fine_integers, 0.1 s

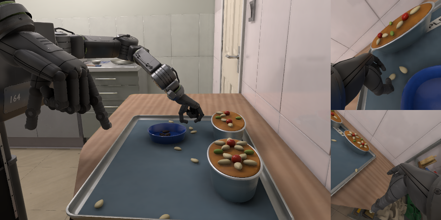R 418 -309 1166, 0 0 -100, 99 13 0, 61, tips 12 -11 103, 13 89 104, 5 36 62, -8 33 55, -18 33 50. L 514 313 954, 0 0 -100, -91 -42 0, 13, tips 14 -22 91, 14 -57 92, 5 -37 62, -8 -34 55, -18 -33 50. Base. Camera 607 -600 1273, -19 94 -28, 98 19 -2
41839,-30883,116569,20757,23573,41,6076,1246,-1064,10310,1314,8909,10383,523,3634,6205,-822,3324,5514,-1806,3311,4963,51400,31335,95355,26475,-16828,-9,1262,1433,-2174,9057,1431,-5702,9173,534,-3689,6214,-803,-3367,5521,-1773,-3269,4994,0,0,0

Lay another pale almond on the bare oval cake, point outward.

41865,-30869,116564,20758,23573,40,6070,1245,-1010,10350,1326,8854,10388,524,3634,6215,-824,3325,5517,-1833,3315,4918,51403,31332,95029,26474,-16825,-15,1270,1436,-2154,9058,1440,-5640,9167,534,-3694,6228,-805,-3387,5505,-1756,-3261,4990,-21,-4,1
